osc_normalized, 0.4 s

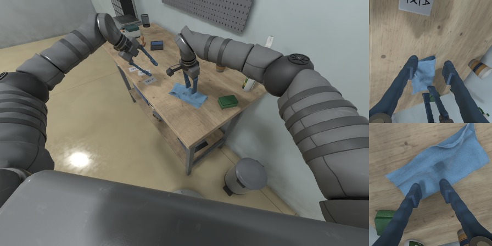R 639 66 971, 20 -7 -98, 72 69 10, 36. L 689 293 1033, 33 -46 -82, 73 -42 53, 49. Camera 91 12 1416, 57 9 -82, 16 -99 0

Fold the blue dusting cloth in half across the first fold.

[0.063, 0.076, 0.000, -0.183, -0.063, 0.348, 0.41, 0.000, 0.000, 0.000, 0.000, 0.000, 0.000, 0.21]
